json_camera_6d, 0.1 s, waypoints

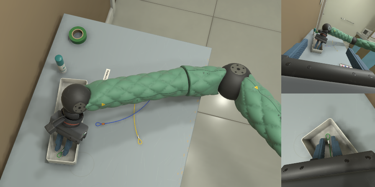R -248 177 1415, -30 78 55, -87 -46 18, 19. L -293 358 1096, 27 -86 43, 96 19 -21, 110. Camera 2251, 1 -38 -93
{"right": {"position": [-0.248, 0.177, 1.415], "rotation": [-0.396, 0.429, -0.812, -0.869, -0.462, 0.180], "gripper": 0.019}, "left": {"position": [-0.293, 0.358, 1.096], "rotation": [-0.103, -0.469, -0.877, 0.958, 0.189, -0.214], "gripper": 0.110}}

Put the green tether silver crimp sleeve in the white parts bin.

{"right": {"position": [-0.248, 0.173, 1.412], "rotation": [-0.396, 0.430, -0.811, -0.868, -0.463, 0.178], "gripper": 0.019}, "left": {"position": [-0.293, 0.358, 1.096], "rotation": [-0.103, -0.468, -0.878, 0.958, 0.190, -0.214], "gripper": 0.110}}
